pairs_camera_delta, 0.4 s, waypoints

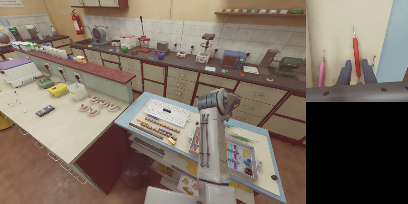R 490 151 879, 0 77 64, 28 -62 74, 23. Base. Camera 725, 0 -77 -64

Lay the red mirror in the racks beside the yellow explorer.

position x=+0 y=+18 z=+16 rotation rx=+0.0 ry=+0.0 rz=-0.1 | base forward=+0 left=+0 turn_left=+0.0
